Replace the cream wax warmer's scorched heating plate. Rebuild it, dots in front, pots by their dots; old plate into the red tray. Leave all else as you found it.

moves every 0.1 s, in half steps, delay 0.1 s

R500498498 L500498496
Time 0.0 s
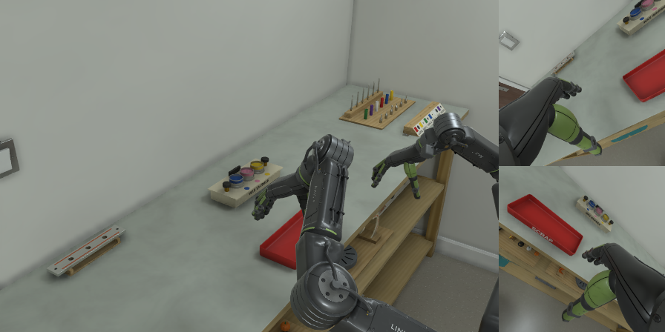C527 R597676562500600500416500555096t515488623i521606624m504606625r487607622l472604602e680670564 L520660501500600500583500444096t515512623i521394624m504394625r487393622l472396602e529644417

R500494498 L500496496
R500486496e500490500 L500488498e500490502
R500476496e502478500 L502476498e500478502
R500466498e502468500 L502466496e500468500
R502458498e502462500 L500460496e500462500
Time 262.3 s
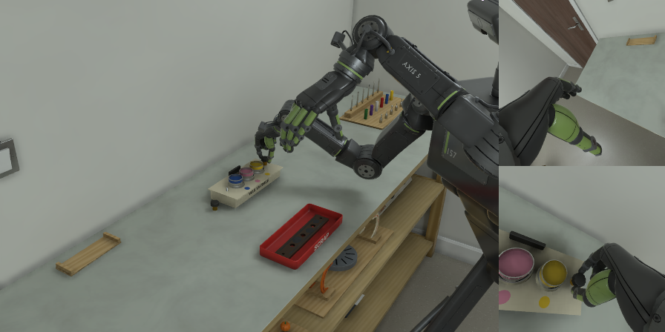C527 R512702659501600500429500571013t514527624i515567625m507544567r490540559l479541554e596688627 L530606491500600500595500533096t515512623i521394624m504394625r487393622l472396602e602590447

R502496496498394500500
R502496498498394500500t501503500i500498500m500500507r500500507l500499506
R504494500498394500500t501508498i501493498m500500505r500500505l500499504e488452554
R504494500500442502500t501513497i501489497m500500501r499501501l500500501
R502496500500526502500i501489497m500500497r500500497l501501498
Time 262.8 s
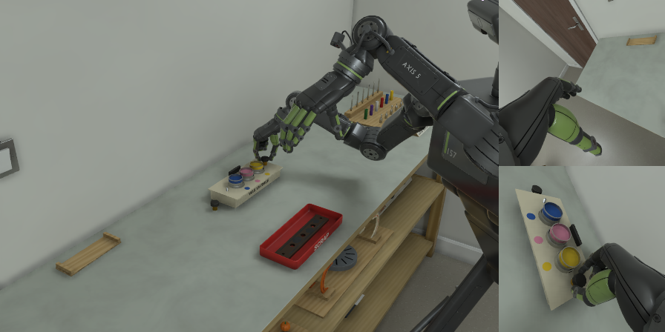C527 R513702659501600500402501479011t516529624i515566625m507543571r491540564l478539558e601679644 L530606490500600500595500533096t515512623i521394624m504394625r487393622l472396602e602590447

R500496498500584502500r500500497l501501498
R500496498500604502500t500512497m500500497r500500497l501501498
R500496500500606502500m500500497l500500498
R502496502500606502500t502511497i502489497m500500497r500500497l500500498e462526437
R502496504500606502500m500500497r500501497l500500498
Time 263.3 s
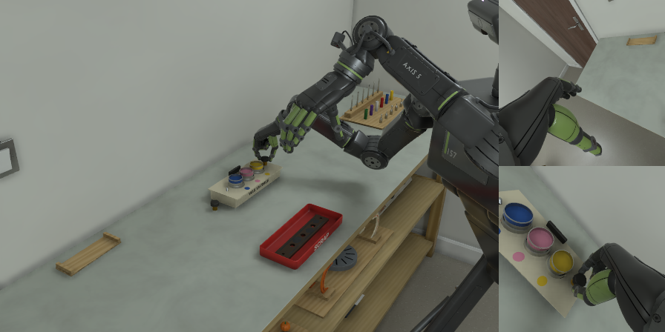C527 R512702658500600500409500542009t514530624i515566625m507543567r490541560l479541554e601686635 L530606490500600500595500533096t515512623i521394624m504394625r487393622l472396602e602590447

R502498504502608502500
R504498504502608500500t500506499i500495499m500500499r500500499
R504498504502606500500t499501500i499501500m500500502r500499502l500500501
R504498502502558500500t499498500i499503500m500500502
R504498500502472498500
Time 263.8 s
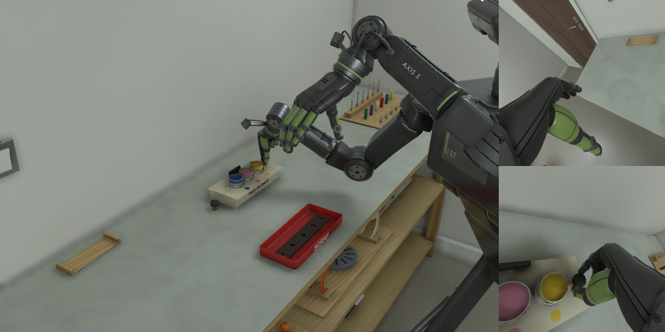C527 R512702659500600499486500599011t515529624i516566625m507543565r490541558l478541553e583685618 L530606490500600500595500533096t515512623i521394624m504394625r487393622l472396602e602590447

R506496500500414498500e565520546
R506494500500396500500i500499500
R504494498500392500500i500498500
R502494496500390500500
R500494496500390502500
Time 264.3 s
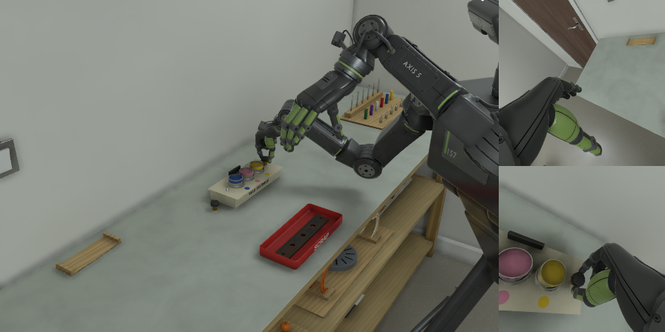C527 R513702659501600500430501571013t514527624i515568625m507543566r490540559l478541554e596688628 L531605491500600500595500533096t515512623i521394624m504394625r487393622l472396602e602590447

R500494496500392502500
R502494498500392502500t501503500m499500508r500500507l501498506
R504494498500392500500t501508499i501494499m499500506r500500505l501498504
R504492500500440502500t502512497i502489498m500501501r499501501l500500501
R500494500498526504500t500511497i502488497m500500497r500500497l500500497
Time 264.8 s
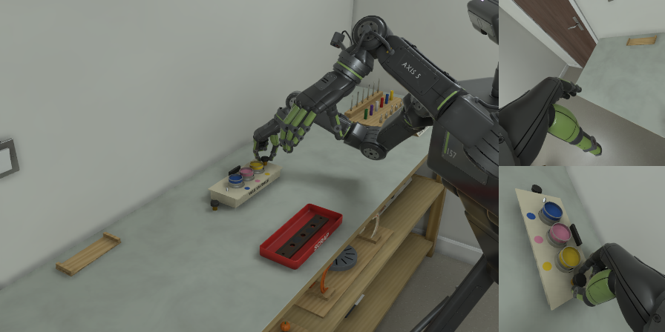C527 R513702659501600501402502479011t515529624i515567625m506543571r491540564l479539558e602678645 L530606490500600500595500533096t515512623i521394624m504394625r487393622l472396602e602590447

R500494498500584504500t499512497i501487497m500500497r500500497e511540460
R502494498500602502500i501489497m500500497r500500497l501501498
R500496500500606502500m500500497l501501498
R500496504502608502500t502511497m500500497r500501497l501501498
R502496504502606502500t502508498i501492498m500500497l500500498
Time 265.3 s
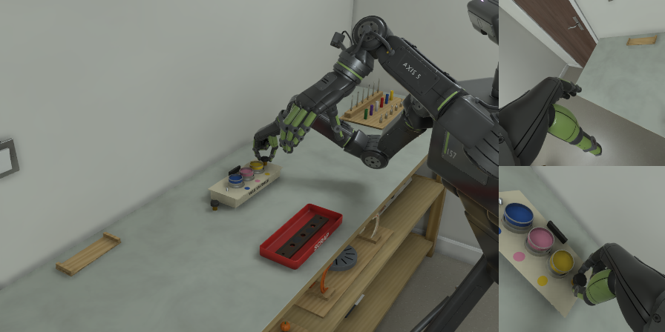C527 R512702658500600499409501542009t514530624i516566625m506544567r490541560l479540554e602685635 L530606490500600500595500533096t515512623i521394624m504394625r487393622l472396602e602590447

R502496504502606502500t501507498i500493498r500501498
R504498504502606500500t500504499i500497499m500500499
R504498504502606500500t499501500i500500501m500500502r500500501l500500501
Rt499499500i500502500m500500502
R506496500502474500500t499498500i500503500
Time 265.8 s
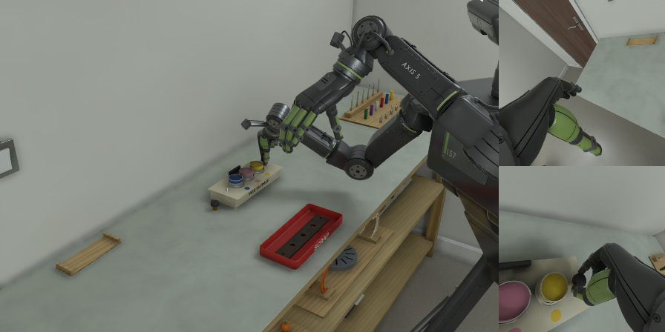C527 R512702659500600500486500599011t515529625i516566625m506543564r490541558l479540552e584685620 L530606490500600500595500533096t515512623i521394624m504394625r487393622l472396602e602590447

R506496500500414498500t500498500
R504496500500394498500
R502494498500390500500i500499500
R502494496500390502500t500498500m500500501r500499501l501500501
R500494496500392502500t501498500i500499500m500500505r500500503l500499503
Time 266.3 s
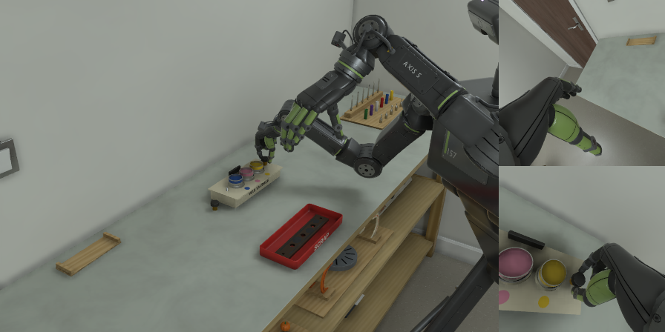C527 R512702659501600500430501571015t514527625i516569625m506544566r490541559l479540553e596687629 L530605491500600500595500533096t515512623i521394624m504394625r487393622l472396602e602590447

R502494496500392500500l500499504
R502494498500392500500t501504500i500498500m500500507r500500506l500499505
R504494500500392502500t501509499i500494499m500500503r500499503l500500503
R502492500498440504500t501513497i501490497m500500499r499500499l500501499
R500494498498524504500t501513496i501488496m500500497l501500497
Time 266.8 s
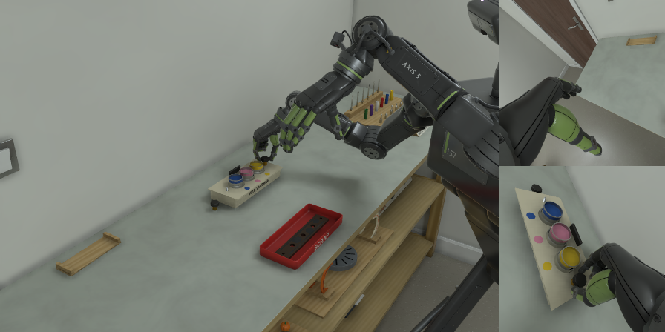C527 R513703659501600501402501479012t515528625i515567625m506543573r491540565l479539559e602678645 L530606491500600500595500533096t515512623i521394624m504394625r487393622l472396602e602590447

R500494498500584504500i502488497m500500497r500500497l501501497
R502494498502604502500t501513497m500500497r500500497l501501498e501540450
R502494500502606502500m500500497l500501498
R500494502500606502500t502511497i501488497m500500497r500501497l500500498
R500496502500606502500m500500497r500501497l500500498
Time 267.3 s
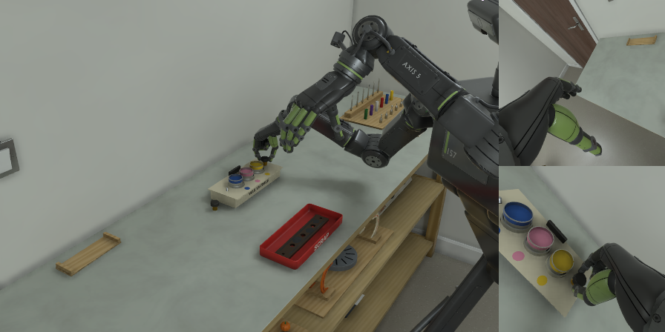C527 R512702659501600500409501542009t514530624i516566625m507543568r490541560l479541555e602685636 L530606490500600500595500533096t515512623i521394624m504394625r487393622l472396602e602590447

R502496502502606502500
R504496502502606500500t501506499i501494499m500500499r500500499
R504496504502606500500t499500500i500501500m500500502r500499502l500500501
R504496502t499498500i500503500m500500502
R504496500502474500500t500498500
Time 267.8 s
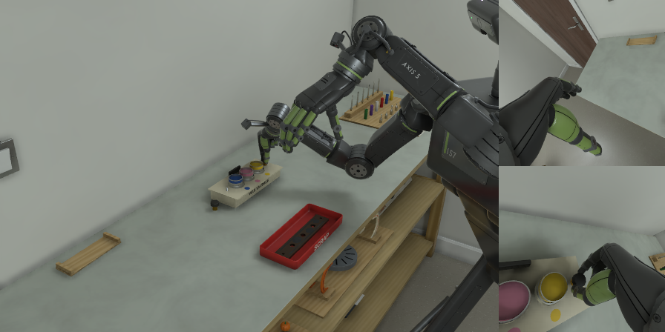C527 R512702659500600499486501599011t515529625i516566625m507543566r490541558l478541553e584685620 L530606490500600500595500533096t515512623i521394624m504394625r487393622l472396602e602590447

R504496500500414500500i500502500
R506496500500394500500i500499500
R504496498502392500500e570500564
R500494496502392500500t500498500i500499500m500500501r500500501l500500501
R500494496500390500500m500500503r500500502l500500502
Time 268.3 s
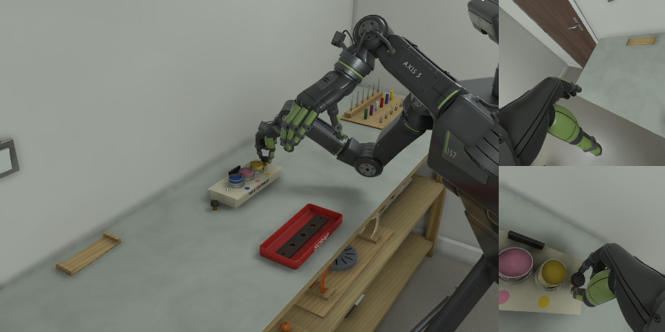C527 R512703659501600500430500571014t515527625i516568625m507543567r490540559l478541554e597687630 L531605491500600500595500533096t515512623i521394624m504394625r487393622l472396602e602590447

R502494496500390500500
R504494498498392500500t500503500i499499500m500500506r500500506l501498505
R504494500498392502500t501508499i500494499m500500503r500500504l501499503e489452548
R502494500498416504500t501513497i501490497m500501499r500501500l501500500
R502492498500460504500t501512497i501488497m500500497r500500497
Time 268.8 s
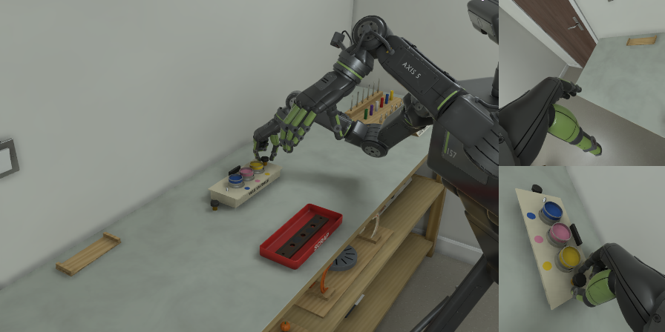C527 R513702659501600500402501479012t515528624i515567625m507543573r490540565l479539559e603677646 L530606491500600500595500533096t515512623i521394624m504394625r487393622l472396602e602590447

R502494498500490502500t500513497i501488497m500500497r500500497l501500497
Ri501489497m500500497r500500497l500500498
Rm500500497l500500498
R502494498500524500500m500500497r500500497l500500498
R500496498500566500500t500510497i502491498m500500497l500501498
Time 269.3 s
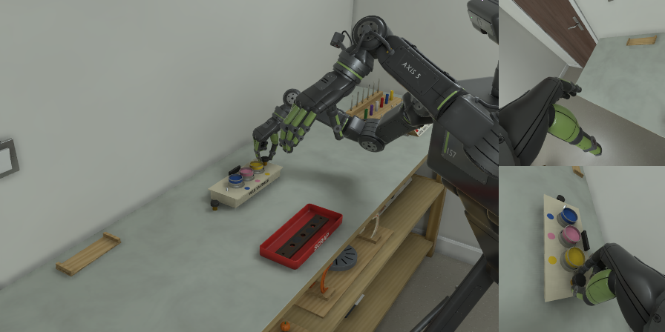C527 R513702659500600500408500462010t516530624i515565625m507544568r490541561l479540555e601675648 L530606490500600500595500533096t515512623i521394624m504394625r487393622l472396602e602590447

R500496498500596502500t500509497i501492498m500500497r500501497l500501498
R500496500500606502500t501508498i501493499m500500497l500501498e499544450
R500496500502606502500i501493498m500501498l500501498
R500496502502606502500t502510497i501490497r499501499
R502498502500606502500t502509498i501492498r499501499
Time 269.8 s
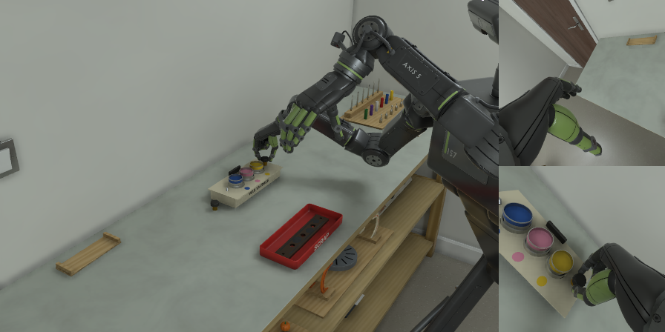C527 R512702659500600500409500542010t514529624i516566625m507544564r491541557l478541552e602684637 L530606490500600500595500533096t515512623i521394624m504394625r487393622l472396602e602590447

R502498502500606500500t502510497
R504498504502606500500t501505499i501496499
R504498504502608500500t499500500i500499500r501499500
R504496502502560500500t500498500i500502500
R504496500502472500500t500498500i500503500
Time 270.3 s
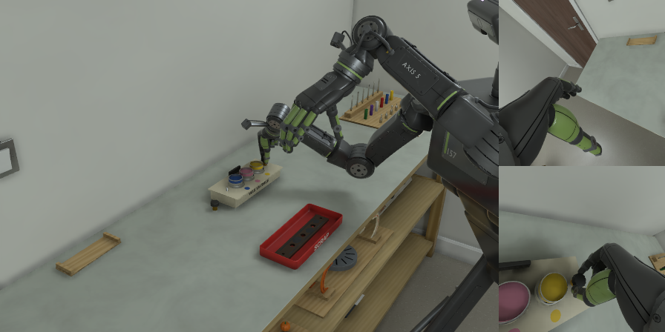C527 R512702659500600500487500599012t515528624i516565625m507545563r490542556l478542551e585685621 L530606490500600500595500533096t515512623i521394624m504394625r487393622l472396602e602590447

R506496500500414498500
R506496498500394498500i500501500e574510560
R504496498500390500500i500499500
R502496496500392500500t500499500i499500500m500499504r500499502l500499503
R500494496500392500500m500499506r500498503l500498504
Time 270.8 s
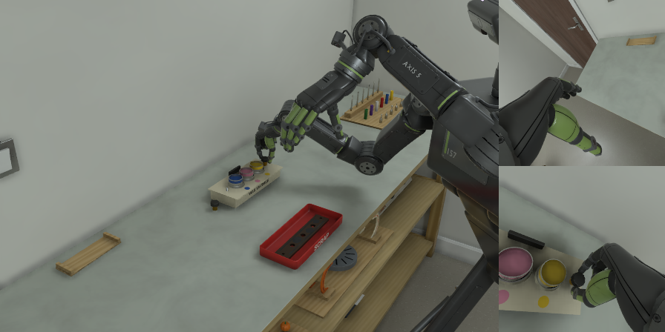C527 R513703659501600500430501571015t515526624i516568625m507545563r491541557l478542551e598686631 L531605491500600500595500533096t515512623i521394624m504394625r487393622l472396602e602590447

R500494496500392502500r499499502
R502494498498392502500t501503500i500498500m499500508r499500508l501498506
R504494498498392502500t501508499i501494499m499500504r499501505l501499504
R504492500500440504500t500503500i500497500m500500504r500501506l501500504
R502494498500524502500t500503499i500497499r500500502l500500501
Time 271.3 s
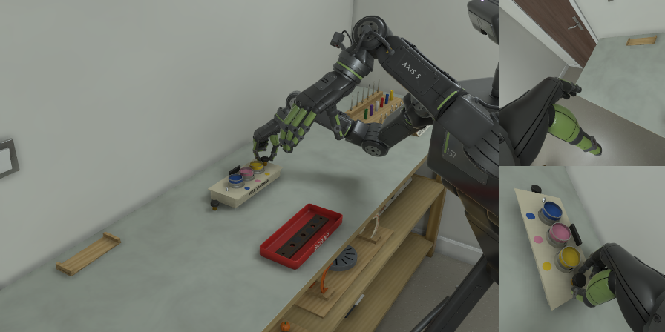C527 R513703659501600500402501479012t515528624i515567625m506543573r490540564l479539558e603677647 L530606490500600500595500533096t515512623i521394624m504394625r487393622l472396602e602590447

R500496498500584502500t500507498i501492498m500500499r500500499l500501498e511538462
R502496498500604502500t501512497i502488497m500500497r500500497
R502496500500606502500l501500497
R500496500502606502500i501488497m500500497r500500497l501501498
R500496502502606502500m500500497r500500497l501501498
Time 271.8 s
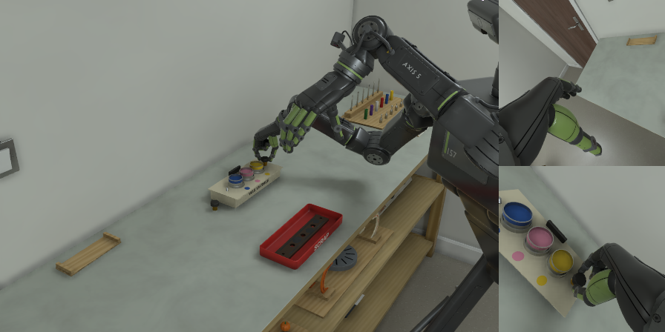C527 R512703659500600500409501542009t514530624i516566625m506543571r490540563l479540557e603684638 L530606490500600500595500533096t515512623i521394624m504394625r487393622l472396602e602590447

R502496502500606502500m500500497l500500498
R504498502500606500500t501506499i500494499m500500499r500500499l500500499
R504498502502606500500t499500500i501500500m500500502r500500502l500499501
Rt500498500i501503500r500500502
R504496500502474500500
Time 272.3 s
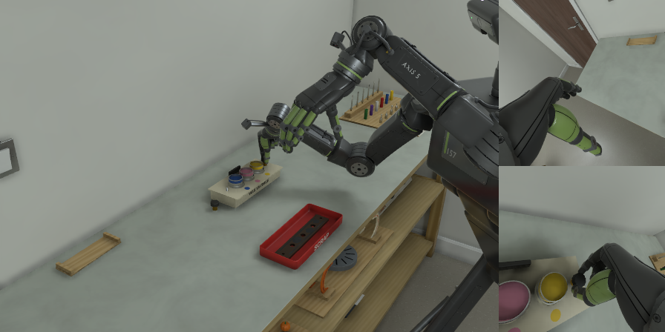C527 R512702659500600499486501599011t515529624i516566625m507543568r490540561l479540555e585684622 L530606490500600500595500533096t515512623i521394624m504394625r487393622l472396602e602590447

R504496500500414498500t500499500i500501500
R504494500500394498500
R502494498500390500500i500499500
R502496498500390502500t500499500m500500501r500500501l500500501
R502496496500392502500i499500500
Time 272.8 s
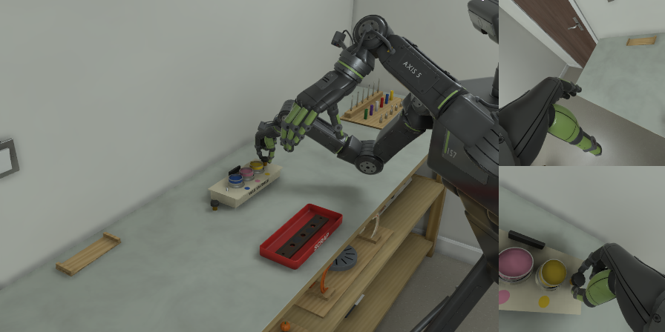C527 R512703659501600500430501571013t514527624i517568625m507543570r490540562l479539556e598686632 L531605491500600500595500533096t515512623i521394624m504394625r487393622l472396602e602590447

R502494496500392500500m500500501r500500501
R502492498500392500500t501503500i499498500m500500503r500500503l500500503
R502492500500392502500t501508499i500494499m500500501r500501501l501500501
R502492500498440504500t502513497i501489497m500500498r500501498l501501498
R502494500498526504500t501513497i501488497r500500497
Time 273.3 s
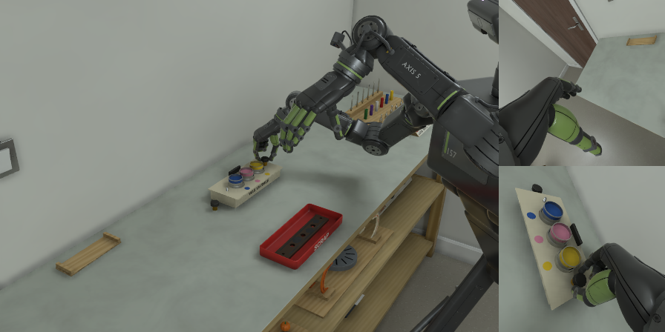C527 R513703659501600501402502479011t515529624i515567625m507543573r490540565l479539559e604676647 L530606491500600500595500533096t515512623i521394624m504394625r487393622l472396602e602590447

R500494498500584502500m500500497r500500497
R500494498502602502500m500500497r500500497l500500498e499542454
R500496500502606504500i502488497m500500497l500500498
R500496502500608504500m500500497r500500497l500500498
R502496502500608502500t501511497i501489497m500500497r500501497l500501498
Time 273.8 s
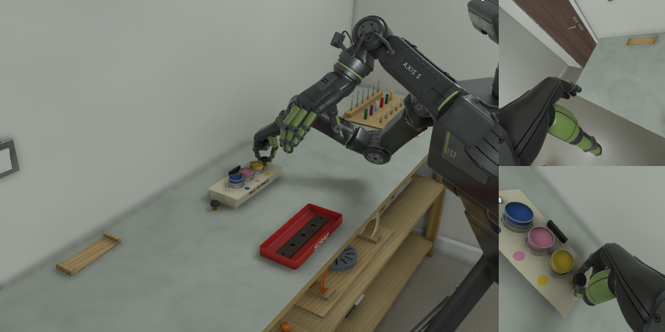C527 R512703659500600500409500541009t515530624i515566625m507543568r490541560l479540554e604683639 L530606490500600500595500533096t515512623i521394624m504394625r487393622l472396602e602590447

R502496504502606500500t501510497i500490497m500500497l500501498
R502498504502606500500t500505499i500495499m500500499r500500499l500500499
R504498504502606500500t500501500i501500500m500500502r500499502l500499501
R506496502502558500500t500498500i501503500m500500502
R504496500502474500500t500498500i500503500
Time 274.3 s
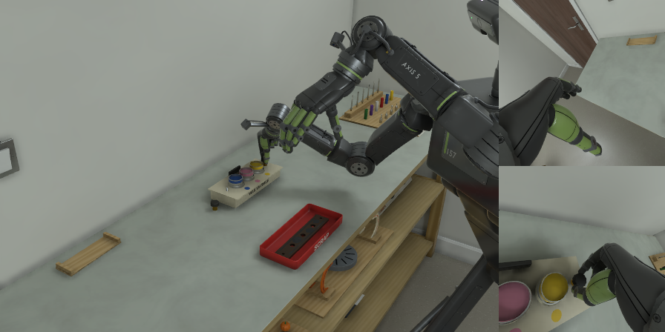C527 R512703659500600500486500599011t514529624i516566625m507543565r491541558l478541552e585684623 L530606490500600500595500533096t515512623i521394624m504394625r487393622l472396602e602590447

R504496500500414500500i500502500e567514550
R506496500500394498500i500500501
R504494498502392500500i500499500
R500494496500392500500
R500496496500390500500t500498500m500500504r500500502l500500502
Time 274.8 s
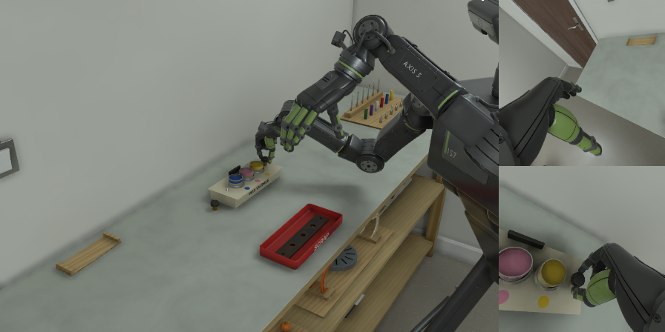C527 R513703659501600500430500571014t515527624i516568626m507543566r491540560l478540554e599685633 L531605491500600500595500533096t515512623i521394624m504394625r487393622l472396602e602590447

R502494496500390502500
R504494498498392502500t501503499i500498499m499500507r499500506l501499506
R504494500498394500500t501509498i500494498m500500503r499500503l501499503
R502492500500440502500t501513497i500489497m500501499r500501499l501500500
R500492498500524504500t501512497i501488497m500500497r500500497e506514488
